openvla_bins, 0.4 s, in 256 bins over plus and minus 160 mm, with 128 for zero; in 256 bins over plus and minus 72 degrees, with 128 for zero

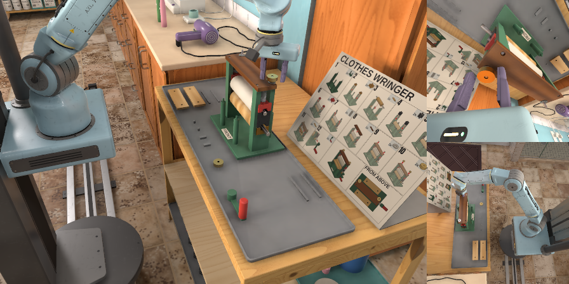R 137 -179 922, -1 81 58, -94 -20 26, 41. Base. Camera 644, 1 -81 -58

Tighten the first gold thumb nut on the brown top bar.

129 135 119 129 63 81 147 128 128 128
